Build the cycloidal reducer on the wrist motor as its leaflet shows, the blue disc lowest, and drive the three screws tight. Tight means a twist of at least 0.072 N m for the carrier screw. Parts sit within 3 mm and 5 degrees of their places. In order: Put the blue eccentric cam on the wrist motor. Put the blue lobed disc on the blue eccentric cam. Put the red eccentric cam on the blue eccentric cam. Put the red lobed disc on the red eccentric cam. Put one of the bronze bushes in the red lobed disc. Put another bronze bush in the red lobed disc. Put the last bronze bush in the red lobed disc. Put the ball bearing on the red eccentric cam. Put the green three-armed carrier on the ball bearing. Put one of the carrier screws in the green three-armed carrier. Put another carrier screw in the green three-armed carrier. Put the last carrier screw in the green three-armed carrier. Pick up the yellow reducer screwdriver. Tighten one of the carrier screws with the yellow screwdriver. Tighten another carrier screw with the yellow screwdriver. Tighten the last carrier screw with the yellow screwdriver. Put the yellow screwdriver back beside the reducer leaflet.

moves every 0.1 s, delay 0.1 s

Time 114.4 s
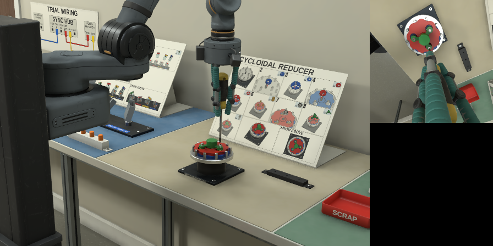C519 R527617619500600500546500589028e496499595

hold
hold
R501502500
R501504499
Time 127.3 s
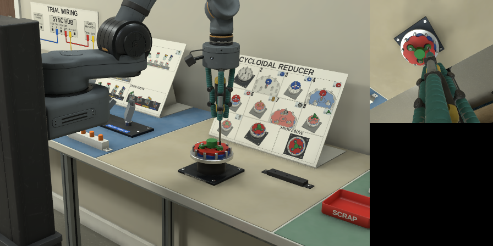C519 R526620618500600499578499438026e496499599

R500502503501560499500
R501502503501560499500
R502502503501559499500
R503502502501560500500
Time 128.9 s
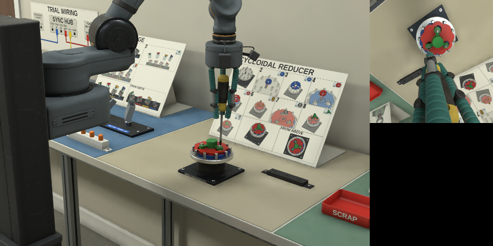C519 R528619620500600500414500550026e492500607

R498500501499444500500
R497500501500442500500
R497500500500442500500
R498500499500441500500
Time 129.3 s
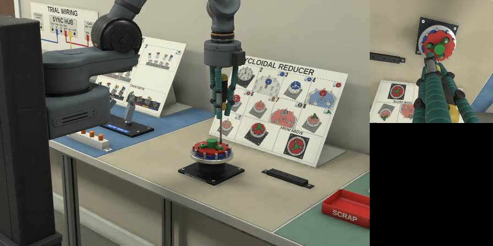C519 R527619620501600499404501470026e492499606

R498500499500441501500
R498499499500441501500
R498500498500441501500
R499500497500441500500
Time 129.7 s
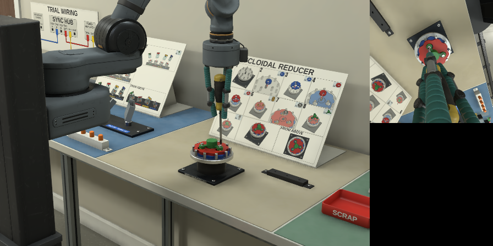C519 R526619620501600500462500408026e493498604

R499500497500441500500
R500500498500441500500
R500500498499442501500
R501500498499442501500
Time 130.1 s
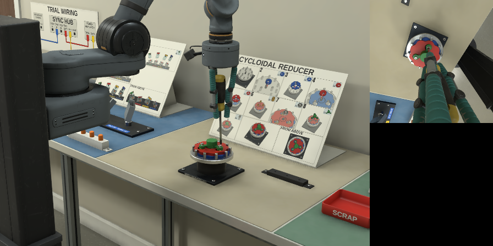C519 R526619618501600500547500412026e494498600

R502500498500441500500
R502500498500441500500
R501499499500441500500
R502499500500441500500
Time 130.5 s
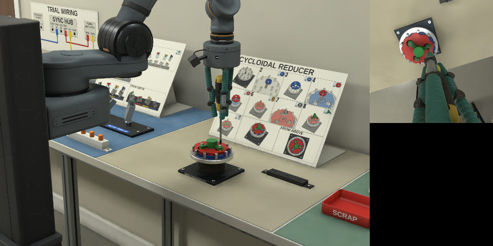C519 R527619617501600500598499479026e495499598

R503500500500441500500
R503500500499441500500
R502500501499441500500
R501500501500445500500
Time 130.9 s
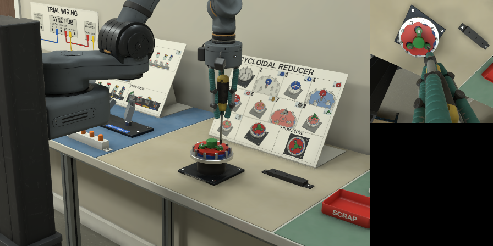C519 R528619618500600500578500562026e497499596

R501500501500465500500
hold
hold
R500499501500500500500
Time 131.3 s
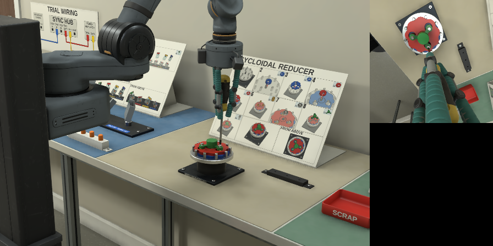C519 R528619618500600500546500589026e497500595

R500499500
hold
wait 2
R500501500
R500503500
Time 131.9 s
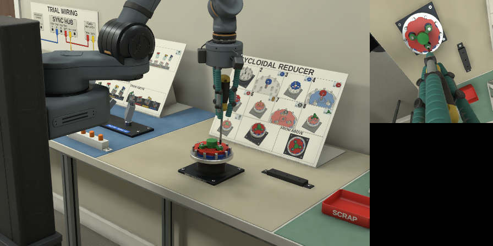C519 R528619618500600500546500589026e497500595

R500504500
R500504500500503500500
R499503499500524500500
R499502499500547499500
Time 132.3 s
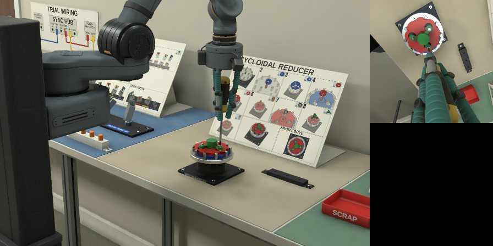C519 R528620618500600500548500588026e498501595

R498502499500557500500
R499502500501559500500
R499502500501560500500
R499503501501560500500
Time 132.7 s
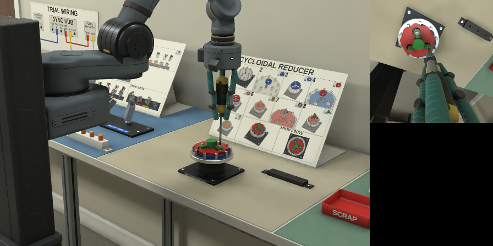C519 R527620617501600499595499531026e497500597

R499503502501560500500
R499503502501560500500
R500503502501560500500
R500503503501559500500
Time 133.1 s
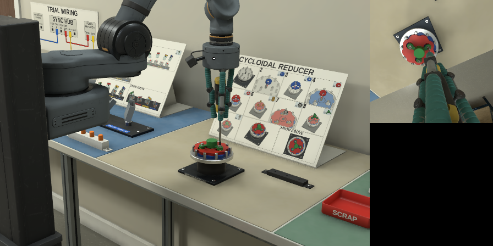C519 R526620618500600499584499446026e496499599

R501503503501559499500
R501503503501560499500
R502503503501560499500
R503503502501560499500e501501503
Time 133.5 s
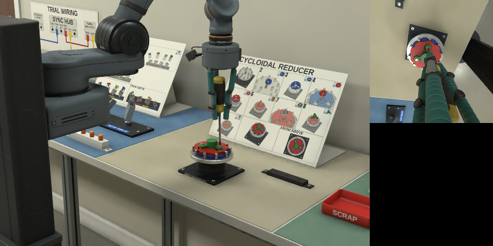C519 R525620619500600499513499401026e495499602

R503503502501560499500
R504503501501560499500
R504503501501560499500
R504503501500560499500
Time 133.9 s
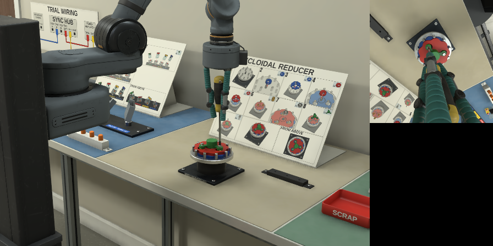C519 R526620620500600500431500427026e495499604

R504503500500559499500
R504503499500560499500
R504503499500560499500
R504502499500556499500
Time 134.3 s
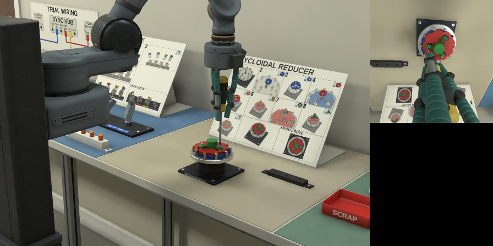C519 R527620620500600500400500506026e494500606

R503499499500535499500
R501496499500509499500
R500496500499478499500
R499498501499454500500
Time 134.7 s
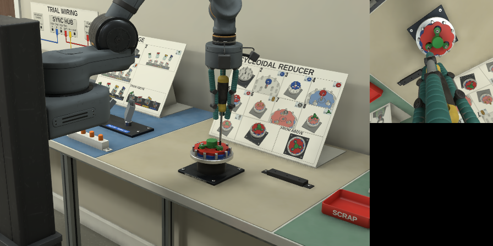C519 R528619620500600500416500554026e492500607

R498500501499443500500
R498500500500442501500
R497500500500442501500
R497500500500442501500
